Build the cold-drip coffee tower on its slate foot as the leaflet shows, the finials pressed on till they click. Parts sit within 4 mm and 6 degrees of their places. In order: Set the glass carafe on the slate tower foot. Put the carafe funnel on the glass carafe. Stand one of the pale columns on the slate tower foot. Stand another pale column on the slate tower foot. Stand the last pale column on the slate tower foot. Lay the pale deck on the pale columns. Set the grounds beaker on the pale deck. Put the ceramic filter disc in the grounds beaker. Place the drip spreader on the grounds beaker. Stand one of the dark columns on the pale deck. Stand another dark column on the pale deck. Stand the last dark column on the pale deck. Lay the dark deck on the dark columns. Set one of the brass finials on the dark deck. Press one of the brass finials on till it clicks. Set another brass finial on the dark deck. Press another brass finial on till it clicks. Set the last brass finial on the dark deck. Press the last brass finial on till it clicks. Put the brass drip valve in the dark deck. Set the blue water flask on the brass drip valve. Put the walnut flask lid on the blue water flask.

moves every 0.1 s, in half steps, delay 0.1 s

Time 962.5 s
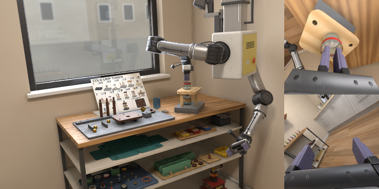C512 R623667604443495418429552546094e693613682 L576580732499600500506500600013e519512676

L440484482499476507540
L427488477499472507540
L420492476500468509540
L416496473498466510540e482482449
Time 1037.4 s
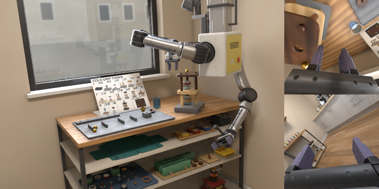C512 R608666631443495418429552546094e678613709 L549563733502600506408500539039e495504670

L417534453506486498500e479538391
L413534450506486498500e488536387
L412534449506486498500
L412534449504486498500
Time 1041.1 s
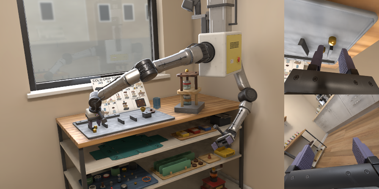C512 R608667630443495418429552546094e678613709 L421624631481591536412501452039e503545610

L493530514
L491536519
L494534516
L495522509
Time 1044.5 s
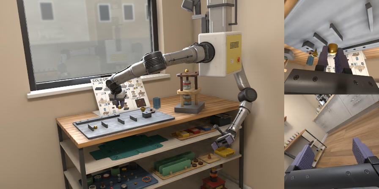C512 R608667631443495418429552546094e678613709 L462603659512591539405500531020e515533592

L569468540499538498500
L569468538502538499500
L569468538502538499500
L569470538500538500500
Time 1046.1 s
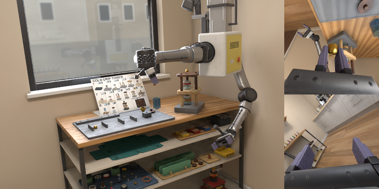C512 R608667630443495418429552546094e678613709 L521576691541591505490499599020e503528608

L565468535500538500500
L566468537500538500500
L566470537499538498500
L565470535501538497500
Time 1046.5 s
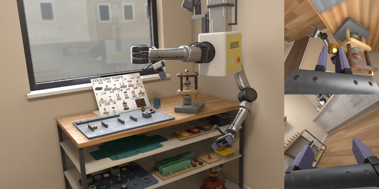C512 R608667630443495418429552546094e678613709 L537568700540591491523500597020e494522629

L565468535502538499500e482472595
L563468536500536500500e488468603
L564468538500536500500e495468609
L564472538500538500500e499472609
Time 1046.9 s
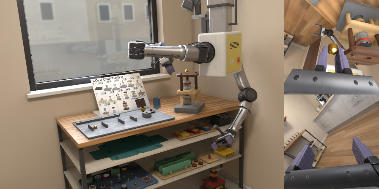C512 R608667630443495418429552546094e678613709 L549562707536591482546500589020e491518645

L561476535499536498500e507478606
L553484532501530497500e510484589
L542494526502524499500
L528506514500516500500
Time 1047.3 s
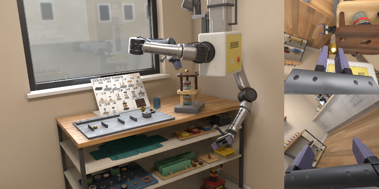C512 R608667631443495418429552546094e678613709 L562557715531591473568499574020e492513668

L515512509500510500500
L506510504
hold
hold
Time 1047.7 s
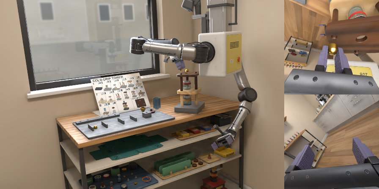C512 R608667631443495418429552546094e678613709 L567559717528591470574499567020e494513675

hold
L500508500
L502516499
L502522499499500503500
L500524500
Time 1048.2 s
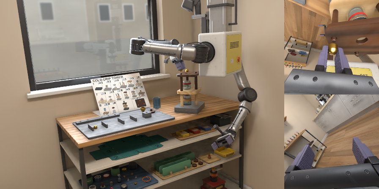C512 R608667631443495418429552546094e678613709 L567560717528591470574499568020e493514676

L500524500
L500518500
L500510500
hold
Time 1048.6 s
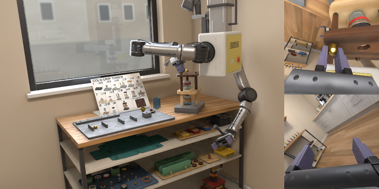C512 R608667631443495418429552546094e678613709 L567565717527591470574500568020e493517677

hold
L500502500500500500510
L502502499500500500509
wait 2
L500500500
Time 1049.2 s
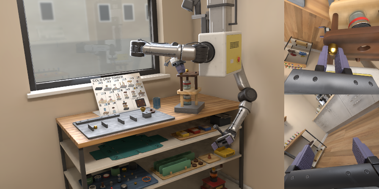C512 R608667631443495418429552546094e678613709 L567566717527591470574500568024e493517677

hold
L500496500
L500490500
L495486504
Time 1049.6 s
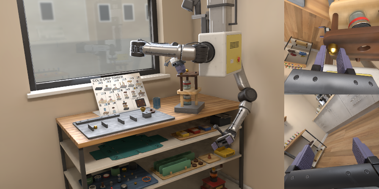C512 R608667631443495418429552546094e678613709 L567565717527591470574500568029e493517677

L487484510
L484488513e500490496
L487496514e502490499
L491500508e499500498
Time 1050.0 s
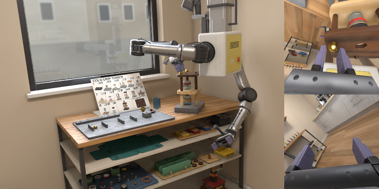C512 R608667630443495418429552546094e678613709 L565562719527591470574500568029e493515676

Le499502498
hold
L500502500500500500471
hold
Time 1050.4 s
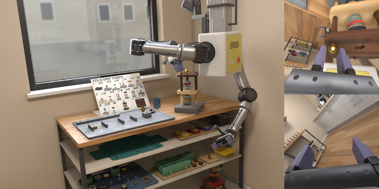C512 R608667630443495418429552546094e678613709 L564562720527591470574500568029e493515676

hold
hold
hold
hold
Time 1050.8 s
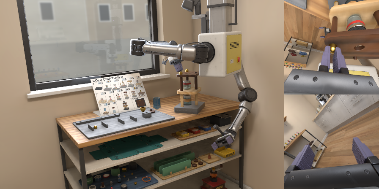C512 R608667630443495418429552546094e678613709 L564563720527591470574500568006e493515676

hold
hold
hold
L500504500
L500508500
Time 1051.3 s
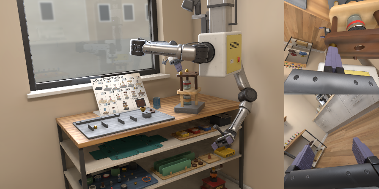C512 R608667631443495418429552546094e678613709 L564563720527591470574500568000e493515676

L500512500
L502514499
L503520497
L503524497
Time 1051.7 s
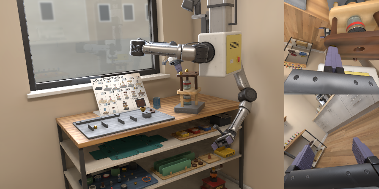C512 R608667631443495418429552546094e678613709 L563564720527591470574500568000e493516676

L505528496
L504530494
L506530493
hold
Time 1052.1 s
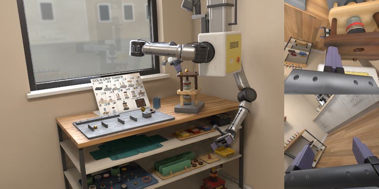C512 R608667631443495418429552546094e678613709 L563564720528591470574500568000e493517676

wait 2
L506518493
L505506491
L503484492
L495464493501498502539e500472485
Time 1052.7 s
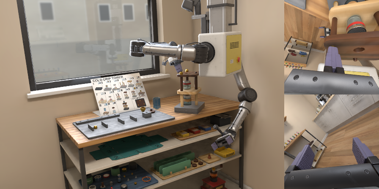C512 R608667631443495418429552546094e678613709 L564564720528591470574500568000e493517676

L476464489502494504500e495472463
L456480478503490503500e493484438
L436504467503486503500
L420522461504484505500
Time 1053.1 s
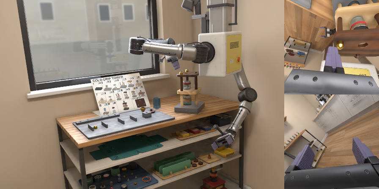C512 R608666631443495418429552546094e678613709 L555559715528592474569500573006e491514663

L412536457505482507500
L409542456505480507500
L411544456505480507500e509530396
L411546456503480507500e515526404
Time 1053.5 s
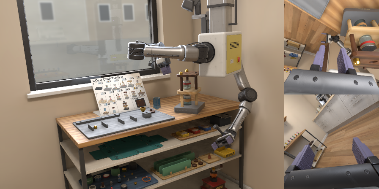C512 R608666631443495418429552546094e678613709 L536567706527594481557500582039e492521639

L409548456503482507500e519522409
L409548456503482507500
L409546456503480507500
L409546456503480507500
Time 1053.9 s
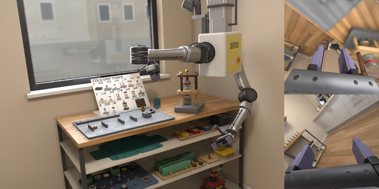C512 R608667631443495418429552546094e679613709 L518576697525596486547500588039e495525625

L409546456503480507500
L409546456504482509500
L409546456504482509500
L410546458501480508500e515506469
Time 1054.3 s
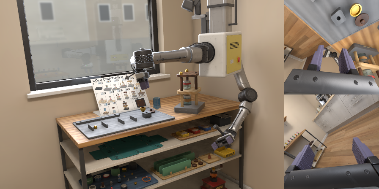C512 R608666631443495418429552546094e679613709 L499586687522597492533500594039e500529612

L408546459501480508500
L407544457502480510500
L409546456502480510500
L409546456501480508500
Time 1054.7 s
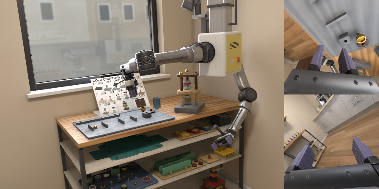C512 R608666631443495418429552546094e678613709 L479596678517598496519500598039e503531607

L408546459501482508500
L408544459501482508500
L408544459501480508500e490506517
L408544459501480508500
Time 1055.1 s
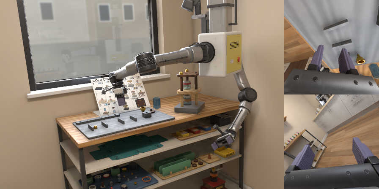C512 R608666631443495418429552546094e678613709 L460606668513599499504500600039e503534607

L406544460500480511500
L408546459500480509500
L408546459500482509500
L411544460500482509500
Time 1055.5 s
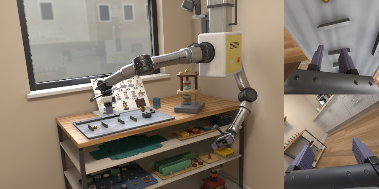C512 R608667630443495418429552546094e679613709 L440615658507600501489500599039e500538613

L422538466500484509500
L436532473499486507500
L454522485500490504500
L472512495500494504500
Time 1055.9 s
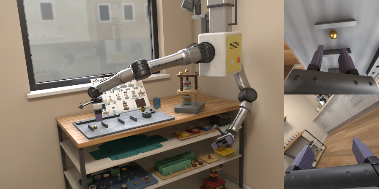C512 R608667631443495418429552546094e679613709 L424623650502600500478500597039e495546628

L487506499
hold
hold
hold
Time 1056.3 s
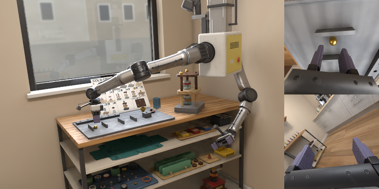C512 R608667630443495418429552546094e679613709 L422624649501600500477500597039e495548629

hold
hold
L500510500
L501522502
L501536502
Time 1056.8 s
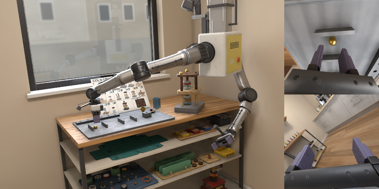C512 R608666630443495418429552546094e678613709 L422625649500600500477500597039e495548630

L500544500
L500540500
L501528502
L498512501501500502500
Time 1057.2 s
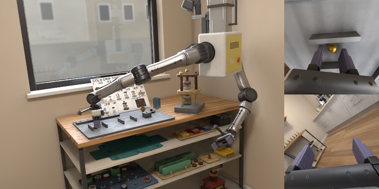C512 R608667631443495418429552546094e678613709 L422634650501600500477500597039e495555636

L497502499
hold
L502500499500500500461
hold
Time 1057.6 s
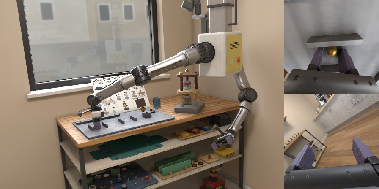C512 R608667630443495418429552546094e678613709 L422635650500600501477499597039e495555636

hold
hold
hold
hold
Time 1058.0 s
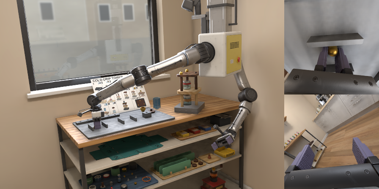C512 R608667630443495418429552546094e678613709 L422635650500600501477499597021e495555635

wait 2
L500490500e496488500
L501480502e496478491
L504464505
L514456513
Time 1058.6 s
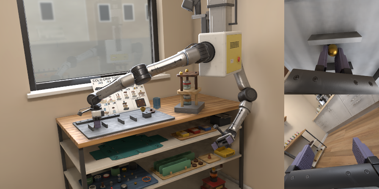C512 R608666631443495418429552546094e678613709 L422632650500600501477499597020e495552634

L535450531500498500500
L555452546
L569458555499498498500
L574462561501496497500
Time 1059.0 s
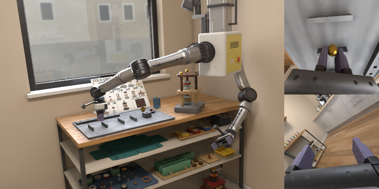C512 R608666630443495418429552546094e678613709 L429622656499600500476500597020e497543623

L576464565e511468469
L576466565500498500500
L578468564499496498500
L578468564
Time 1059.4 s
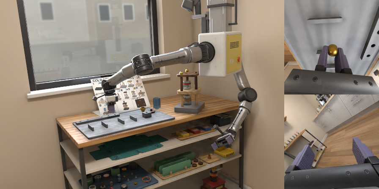C512 R608667630443495418429552546094e678613709 L446615669499600500474500597020e499537616

L576466565500496500500
L577466567
L577468567501498497500e493490514
L576468565501498497500e488484523
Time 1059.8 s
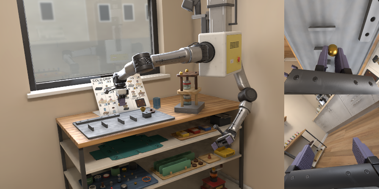C512 R608667630443495418429552546094e678613709 L462607683499600500471500596020e499535615

L576466565499496498500
L577466563500496500500
L575466563
L572470560499498498500
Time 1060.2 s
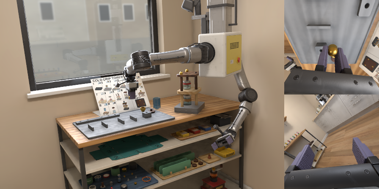C512 R608666631443495418429552546094e679613709 L479600697500600500469500595020e496532620

L562474554499498498500
L551478543502498499500
L536484528502498499500
L521490517
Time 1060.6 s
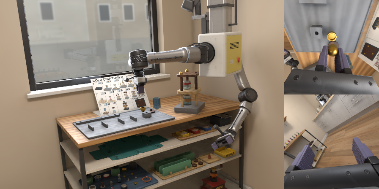C512 R608667631443495418429552546094e679613709 L493594709500600500467500594020e494531629

L508496508
hold
L500500500
hold
B499500500
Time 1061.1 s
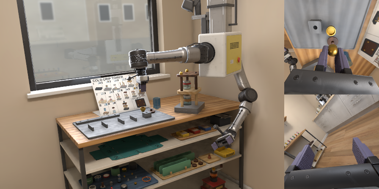C512 R608667630443495418429552546094e679613709 L496593711500600501467500594020e493530631

B493503500
B481508500
B468513500
B457518500
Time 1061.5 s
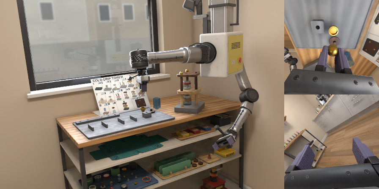C512 R610667627443495418428552547094e681614706 L498593707500600501467499594020e495530627

B449522500
B445524500
B444523500
B447522500
